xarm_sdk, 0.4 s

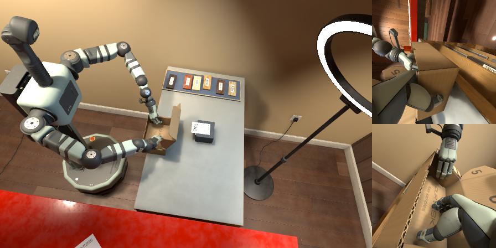R 575 -48 875, 0 0 -100, 35 94 0, 61, tips 12 5 105, 17 75 106, 3 81 105, -10 82 102. L 568 116 893, 57 3 -82, -8 100 -2, 10, tips 14 -30 103, 19 -53 105, 4 -53 104, -10 -55 101. Base. Camera 756 -631 2179, -1 50 -86, 99 14 7
right.set_servo_cartesian([575.1, -48.2, 875.0, -179.9, 0.2, 159.7])
right.set_gripper_position(640)
right.move_thumb(12.0, 5.0, 105.5)
right.move_index(17.1, 75.4, 106.0)
right.move_middle(3.4, 81.1, 104.9)
right.move_ring(-10.2, 82.0, 101.7)
left.set_servo_cartesian([568.3, 116.3, 892.5, -178.7, 35.0, -174.5])
left.set_gripper_position(110)
left.move_thumb(13.7, -30.1, 102.8)
left.move_index(18.8, -52.8, 104.9)
left.move_middle(3.7, -53.4, 103.6)
left.move_ring(-9.9, -54.5, 100.7)
base.move(0.0, 0.0, 0.0)

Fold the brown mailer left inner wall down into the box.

right.set_servo_cartesian([571.1, -53.5, 856.7, -178.6, -0.4, 159.3])
right.set_gripper_position(741)
right.move_thumb(13.0, -0.9, 104.5)
right.move_index(17.4, 80.4, 105.8)
right.move_middle(3.4, 81.2, 105.0)
right.move_ring(-10.3, 81.8, 101.7)
left.set_servo_cartesian([569.3, 112.8, 891.5, -178.7, 34.9, -174.8])
left.set_gripper_position(0)
left.move_thumb(17.7, -62.7, 84.6)
left.move_index(16.4, -33.4, 96.9)
left.move_middle(3.7, -45.1, 100.7)
left.move_ring(-9.9, -51.3, 100.9)
